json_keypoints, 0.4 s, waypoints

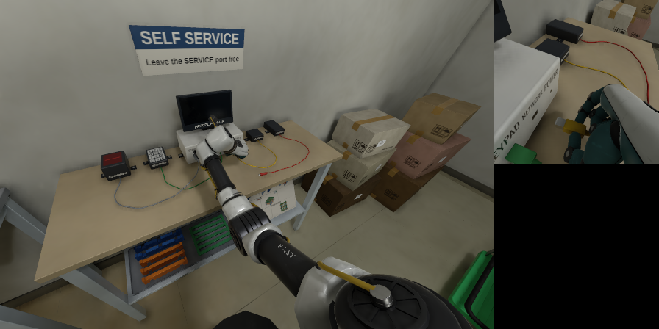R 671 -405 41, 42 -3 -91, -7 -100 0, 4, tips 18 33 106, 19 59 108, 7 45 62, -10 43 56, -22 42 50. Base. Head -35 35. Camera 127 -54 548, 59 -47 -66, -57 -82 7
{"arm": {"points": [620.6, -401.1, 149.7, 671.8, -393.2, 40.8, 670.1, -416.8, 40.9], "thumb": [18.2, 33.5, 105.7], "index": [18.9, 59.4, 107.8], "middle": [6.6, 44.9, 62.4], "ring": [-10.1, 43.4, 55.7], "little": [-22.0, 41.9, 50.5]}, "base": [0.0, 0.0, 0.000], "head": [-0.616, 0.611]}

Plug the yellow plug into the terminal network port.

{"arm": {"points": [634.3, -399.7, 142.5, 685.5, -393.8, 33.6, 683.8, -413.8, 33.6], "thumb": [18.1, 35.4, 103.9], "index": [19.7, 54.1, 104.8], "middle": [6.6, 44.0, 62.7], "ring": [-10.3, 42.8, 55.5], "little": [-21.6, 41.9, 50.4]}, "head": [-0.606, 0.609]}
